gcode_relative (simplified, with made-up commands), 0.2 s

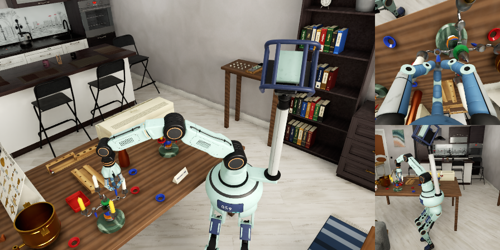R 206 -586 231, 0 -1 -100, 27 -96 1, 13, tips 0 -13 146, 14 8 146, -13 7 146. Base. Camera 1118 116 1230, -82 -25 -52, -26 96 -6

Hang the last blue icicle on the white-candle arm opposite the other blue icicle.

G91 G1 X-0.7 Y1.6 Z-13.6 A0.5 B-0.1 C0.0 S0.3
M100 (thumb) 1.0 0.0 0.3
